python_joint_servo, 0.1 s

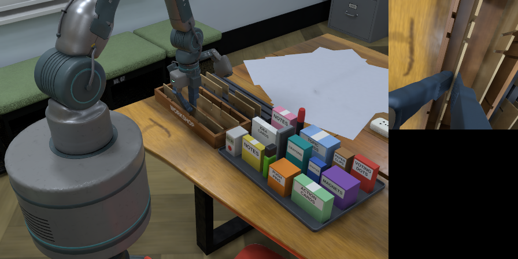R joints 6 35 130 -3 15 107, 436 -48 801, 1 -2 -100, 94 -35 2, 3. Torso joints 162. Base. Camera -513 -756 1556, 66 48 -58, 57 -82 -3
arm.servo_j([0.110, 0.603, 2.261, -0.055, 0.261, 1.875])
arm.gripper.move(0.003)
torso.move(0.162)
base.move(0.000, 0.000, 0.000)

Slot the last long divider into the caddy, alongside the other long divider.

arm.servo_j([0.108, 0.604, 2.259, -0.054, 0.264, 1.876])
arm.gripper.move(0.018)
